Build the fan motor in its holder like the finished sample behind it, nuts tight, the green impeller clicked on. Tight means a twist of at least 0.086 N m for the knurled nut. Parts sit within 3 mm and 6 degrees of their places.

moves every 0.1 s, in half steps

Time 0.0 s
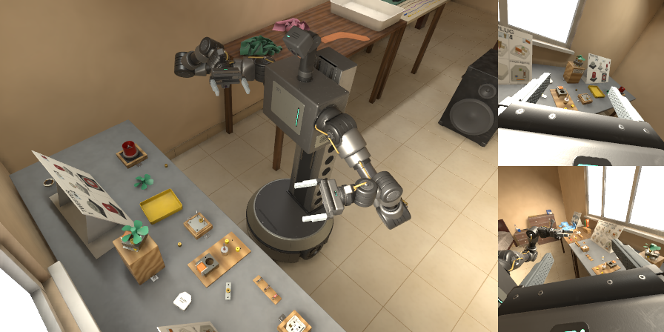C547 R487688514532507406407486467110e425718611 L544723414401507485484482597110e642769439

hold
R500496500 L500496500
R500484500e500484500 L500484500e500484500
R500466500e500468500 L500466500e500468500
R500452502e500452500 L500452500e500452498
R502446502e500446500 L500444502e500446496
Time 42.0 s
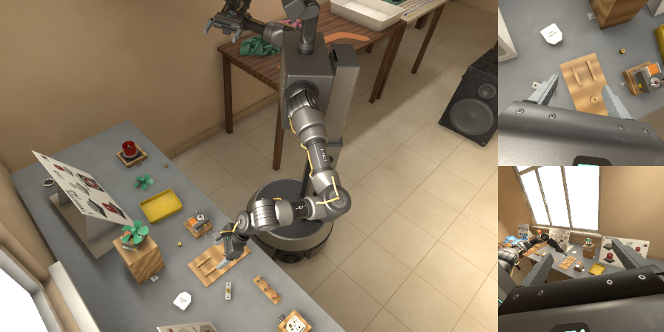C547 R471662572473507404405486526110e475692687 L478779392448585492484499599082e571725415

L547554405498520498500
L538554417498518498500
L530552435498512498500
L519542461498508498500
L511530480
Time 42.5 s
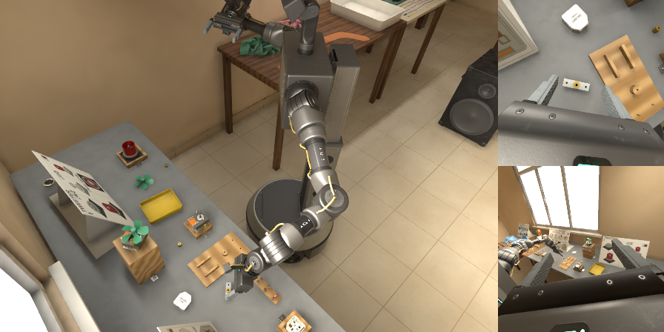C547 R471662572473507404405486526110e475692687 L487792374448586499497500600082e568723414

L502514494
L500506500
L500502502
hold
hold
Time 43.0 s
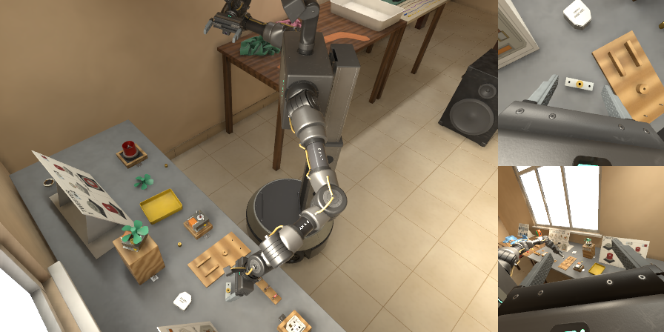C547 R471662572473507404405486526110e475692687 L487794373449586499498500600082e568723414

hold
L494516500
L488534500
L488542500
L492536500
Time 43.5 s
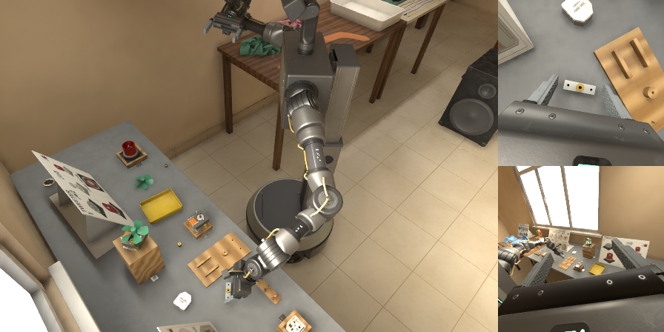C547 R471662572473507404405486526110e475692687 L485800373449586499498500600082e565724414

L498522500
L500508500500500500500
hold
L500498500500500500460
L500500500500500500460
L500500500500500500460
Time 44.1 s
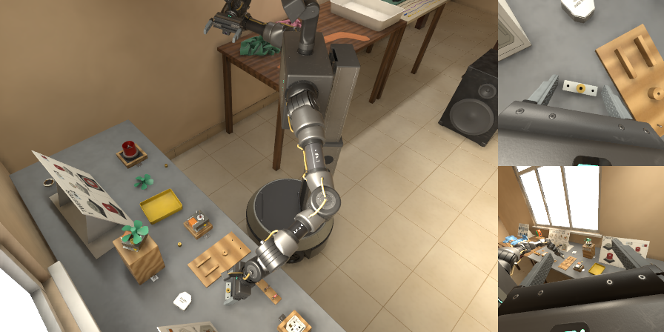C547 R471662572473507404405486526110e475692687 L485802373449586499498500600081e564725414

hold
L502498502500500500460
L500498502500500500490
L500500500500500500490
L500500500500500500490
hold
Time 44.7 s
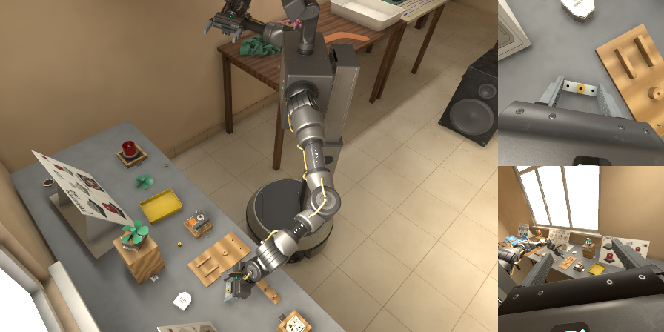C547 R471662572473507404405486526110e475692687 L485802373449586499498500600061e564725414

hold
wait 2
L500474502
L496446508500498500500
L485428532500492500500
L474426561500482500500
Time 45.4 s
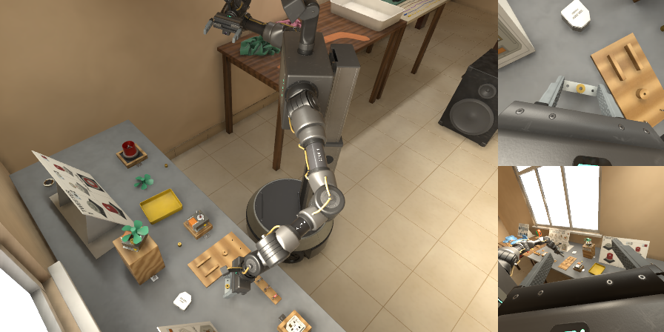C547 R471662571473507404405486526110e475692687 L484794375449586498496500600061e567723414

L464440585500476500500
L455454597500472500500
L453470603502470500500
L451472605502468500500
L453472607500468500500
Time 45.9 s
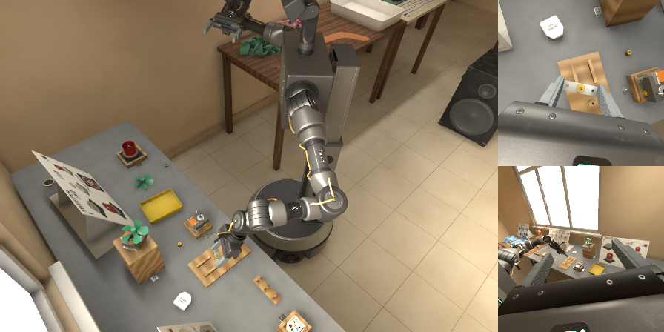C547 R471662572473507404405486526110e475692687 L473783398451586485471500596061e568726415

L453470605500470500500
L461476589502476500500
L468480571502480500500
L474484557502482500500
L476482553500482500500
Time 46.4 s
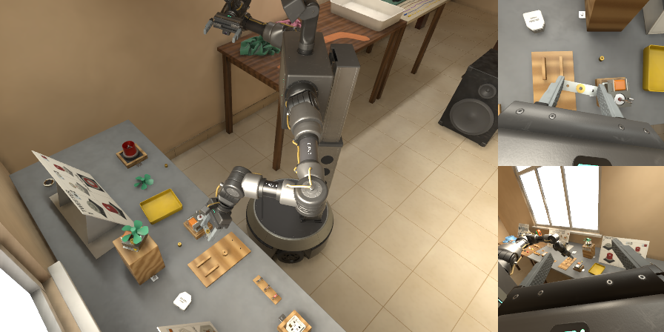C547 R471662572473507404405486526110e475692687 L464777419455586475452501588061e549706410

L478482557502482500500
L474482565502482500500
L472486571502480500500
L468488575502478500500
L468494577502478500500
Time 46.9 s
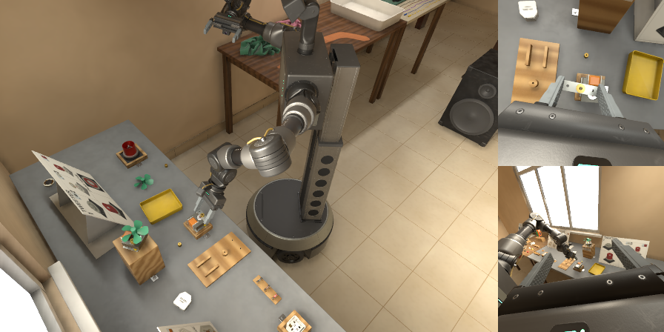C547 R471662572473507404405486526110e475692687 L457773435460586468438500578061e515672420

L474504559502484500500
L485512536500492500500
L498514510500496500500
L502508500
hold
